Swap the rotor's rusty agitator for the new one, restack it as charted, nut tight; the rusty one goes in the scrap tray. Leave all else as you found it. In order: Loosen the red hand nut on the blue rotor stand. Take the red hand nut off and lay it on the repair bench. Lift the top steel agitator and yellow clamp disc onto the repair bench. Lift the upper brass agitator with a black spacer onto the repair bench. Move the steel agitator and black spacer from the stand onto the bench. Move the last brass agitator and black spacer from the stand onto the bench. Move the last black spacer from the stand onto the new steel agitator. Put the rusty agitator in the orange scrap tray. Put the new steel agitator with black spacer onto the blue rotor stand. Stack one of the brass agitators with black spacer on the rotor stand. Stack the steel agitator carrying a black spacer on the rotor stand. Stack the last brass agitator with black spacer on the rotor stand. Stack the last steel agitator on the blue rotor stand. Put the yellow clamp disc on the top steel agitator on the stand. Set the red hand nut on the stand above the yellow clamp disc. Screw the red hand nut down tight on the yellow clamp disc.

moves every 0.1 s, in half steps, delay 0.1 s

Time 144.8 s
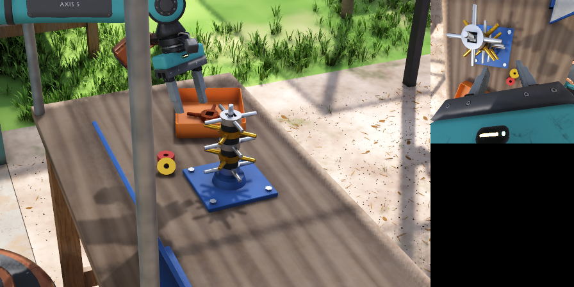C531 R485689604519595476420501440057

R422614525532568520500
R443622520535566517500
R458622517533564513500
R475604512529554508500
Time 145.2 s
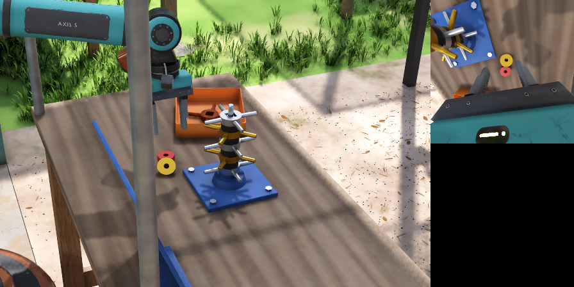C531 R474708608504599490404501474057

R486582508522542507500
R491550505515526502500
R494526503508514500497
hold
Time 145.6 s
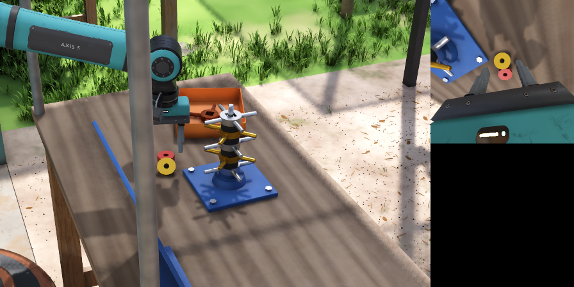C531 R473719609500600500400500493054

R499500501
hold
hold
R497514497500504500500
R497530494500506500500
